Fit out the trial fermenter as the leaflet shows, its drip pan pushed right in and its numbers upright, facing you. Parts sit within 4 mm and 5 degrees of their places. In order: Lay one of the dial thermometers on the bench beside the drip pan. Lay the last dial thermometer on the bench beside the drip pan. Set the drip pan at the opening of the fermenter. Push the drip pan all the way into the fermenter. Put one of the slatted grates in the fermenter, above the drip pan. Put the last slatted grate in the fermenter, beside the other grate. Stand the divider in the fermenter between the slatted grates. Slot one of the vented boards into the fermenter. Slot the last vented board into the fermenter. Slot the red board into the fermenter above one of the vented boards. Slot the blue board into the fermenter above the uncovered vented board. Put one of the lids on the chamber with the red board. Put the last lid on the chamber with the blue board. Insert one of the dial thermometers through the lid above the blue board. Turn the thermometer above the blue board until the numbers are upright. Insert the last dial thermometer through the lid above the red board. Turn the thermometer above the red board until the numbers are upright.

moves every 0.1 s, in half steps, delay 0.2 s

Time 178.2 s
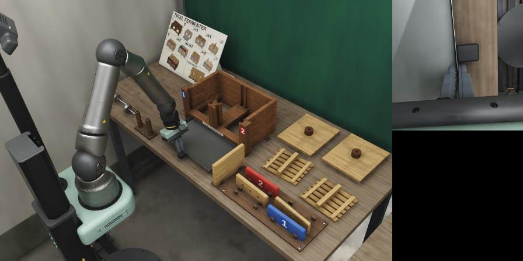C541 R456803570514598485424501435003e413668550

R547498541e531522510
R543498535e521520512
R531500528e514518513
R523502522e510516511
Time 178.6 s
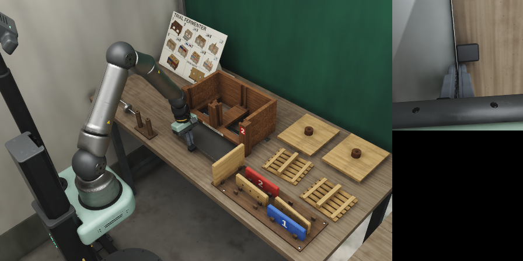C541 R466803579514598485424501435003e419672552

R514502513e506510507
Re500504504
hold
hold
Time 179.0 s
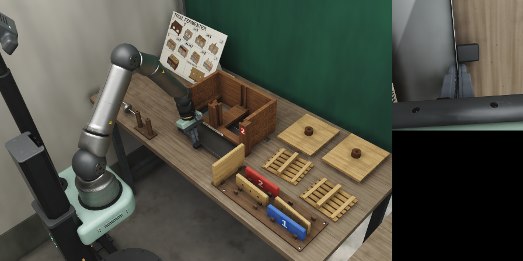C541 R470804582514598485424501435003e421675553

R500498500500500500522
hold
hold
hold
hold
